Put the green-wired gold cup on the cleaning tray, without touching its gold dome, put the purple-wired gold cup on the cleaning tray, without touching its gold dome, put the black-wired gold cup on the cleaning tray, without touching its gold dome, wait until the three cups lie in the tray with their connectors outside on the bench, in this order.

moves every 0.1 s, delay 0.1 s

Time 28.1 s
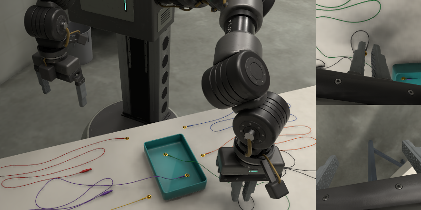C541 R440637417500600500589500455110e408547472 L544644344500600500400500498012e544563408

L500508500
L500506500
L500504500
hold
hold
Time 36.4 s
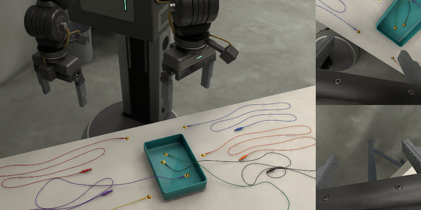C541 R440637417500600500589500455110e408547472 L518615391500600500425500434110e564534433

hold
hold
hold
hold
hold
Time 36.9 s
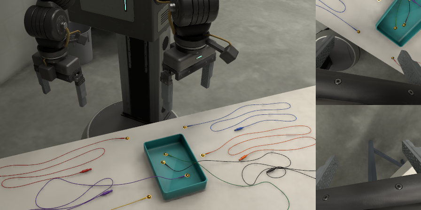C541 R440637417500600500589500455110e408547472 L518615391500600500425500434110e564534433

done
